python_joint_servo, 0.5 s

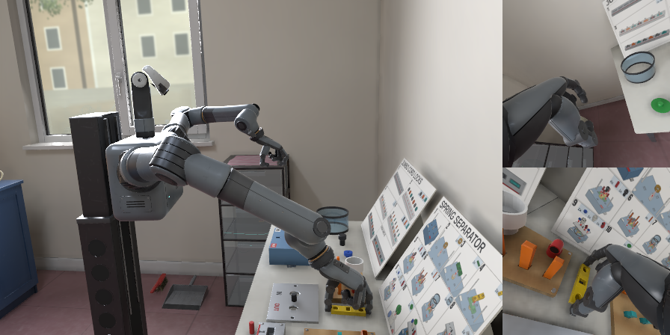R joints 92 77 -121 79 -96 26 -131, 638 -396 15, 1 0 -100, 96 -27 1, 53, tips 16 -2 123, 28 91 125, 6 44 69, -13 41 61. L joints 119 119 -110 127 -102 66 -131, 461 332 215, 1 1 -100, -96 -28 -1, 23, tips 18 -19 108, 26 -73 109, 6 -44 75, -13 -40 66. Torso joints 580. Base. Camera 479 -1294 573, -7 97 -22, 100 6 -5
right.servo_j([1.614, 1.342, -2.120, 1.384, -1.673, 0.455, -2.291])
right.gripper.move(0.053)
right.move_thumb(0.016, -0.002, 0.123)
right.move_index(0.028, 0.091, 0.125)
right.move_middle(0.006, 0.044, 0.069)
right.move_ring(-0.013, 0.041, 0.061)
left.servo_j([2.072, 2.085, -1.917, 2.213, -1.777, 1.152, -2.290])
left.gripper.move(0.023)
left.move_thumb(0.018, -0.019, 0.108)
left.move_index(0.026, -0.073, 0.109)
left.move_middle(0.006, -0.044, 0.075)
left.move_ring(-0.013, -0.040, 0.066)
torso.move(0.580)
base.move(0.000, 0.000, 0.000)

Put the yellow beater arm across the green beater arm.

right.servo_j([1.740, 1.440, -2.089, 1.509, -1.693, 0.594, -2.294])
right.gripper.move(0.038)
right.move_thumb(0.017, 0.011, 0.124)
right.move_index(0.027, 0.081, 0.125)
right.move_middle(0.006, 0.044, 0.065)
right.move_ring(-0.013, 0.042, 0.058)
left.servo_j([2.072, 2.086, -1.917, 2.213, -1.776, 1.152, -2.291])
left.move_thumb(0.017, -0.019, 0.108)
left.move_index(0.027, -0.074, 0.109)
left.move_middle(0.006, -0.044, 0.074)
